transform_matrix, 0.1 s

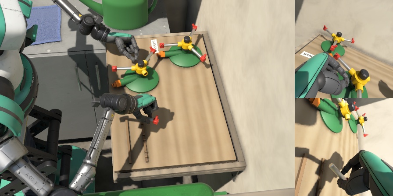R 493 -47 83, 40 -21 -89, 45 89 -1, 0, tips 15 35 124, 16 56 125, 7 44 68, -9 40 59, -21 39 54. L 453 230 93, 42 -76 -49, -87 -49 0, 0, tips 15 -42 122, 17 -52 124, 6 -44 72, -10 -40 64, -21 -39 58. Base. Camera 436 -788 1191, 4 60 -80, 100 -6 1
right matrix: -0.800 0.451 0.395 0.493 0.399 0.892 -0.212 -0.047 -0.448 -0.012 -0.894 0.083; gripper: 0.000; thumb: 0.015 0.035 0.124; index: 0.016 0.056 0.125; middle: 0.007 0.044 0.068; ring: -0.009 0.040 0.059; little: -0.021 0.039 0.054
left matrix: 0.239 -0.874 0.423 0.453 -0.429 -0.486 -0.761 0.230 0.871 0.001 -0.491 0.093; gripper: 0.000; thumb: 0.015 -0.042 0.122; index: 0.017 -0.052 0.124; middle: 0.006 -0.044 0.072; ring: -0.010 -0.040 0.064; little: -0.021 -0.039 0.058
base: 0.000 0.000 0.000

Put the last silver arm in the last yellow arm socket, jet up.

right matrix: -0.657 0.674 0.338 0.513 0.592 0.739 -0.321 0.011 -0.466 -0.011 -0.885 0.090; thumb: 0.017 0.048 0.120; index: 0.018 0.042 0.119; middle: 0.007 0.044 0.065; ring: -0.010 0.041 0.057; little: -0.021 0.040 0.052
left matrix: 0.239 -0.874 0.424 0.452 -0.430 -0.487 -0.761 0.230 0.871 0.000 -0.492 0.093; thumb: 0.015 -0.038 0.124; index: 0.016 -0.056 0.126; middle: 0.006 -0.044 0.074; ring: -0.010 -0.040 0.066; little: -0.021 -0.039 0.060
